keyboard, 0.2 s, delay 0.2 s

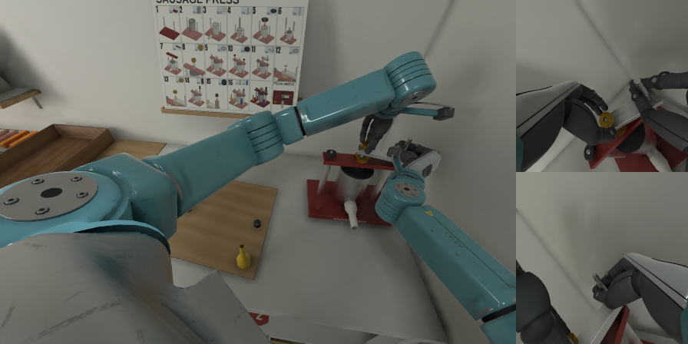R 380 316 451, 3 16 99, 99 -13 -1, 0, tips 14 41 122, 20 48 125, 4 46 123. L 296 320 466, 0 100 -1, -24 -1 -97, 36, tips 16 -21 124, 24 -73 125, 7 -73 125. Base. Head 47 42. Camera 553, 0 67 74, 100 0 0

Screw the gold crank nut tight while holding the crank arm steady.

L> k1 e19 x28 thumb 0 5 -1 index 0 -6 0 middle 0 -5 -1
